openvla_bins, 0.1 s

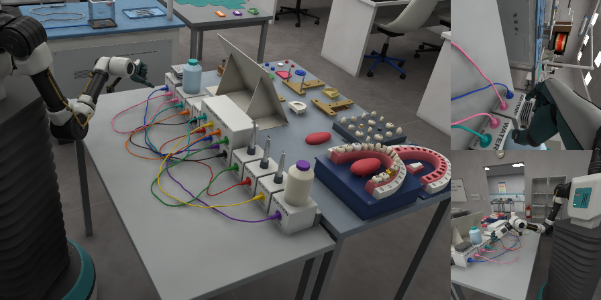R -324 -287 1888, 62 34 70, -49 -54 69, 42, tips 15 8 124, 15 85 125, 6 44 74, -10 41 66, -22 39 59. Base. Camera 1022, 9 -82 -57

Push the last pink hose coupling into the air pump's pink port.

125 129 122 128 128 128 111 128 128 128 128 128 128 128 128 128 128 128 128 128 128 128 128 128 128
